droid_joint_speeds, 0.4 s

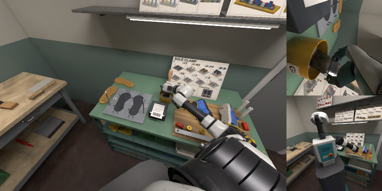R joints -5 50 97 31 -27 -47, 513 -531 114, 57 -60 -56, 72 69 -1, 45, tips 14 16 124, 24 76 125, 7 77 126, -10 43 56, -22 42 51. Torso joints 415. Base. Head -30 45. Camera 64 -47 670, 61 -35 -71, -50 -87 0

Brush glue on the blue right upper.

[-0.10, 0.34, 0.23, -0.28, -0.21, 0.73, 0.68, 0.003, 0.000, 0.000, 0.000, 0.000, 0.000, 0.000, 0.000, 0.000, 0.000, 0.000, 0.000, 0.000, 0.000, 0.000, 0.000, 0.000, 0.000, 0.000, 0.00, 0.00]
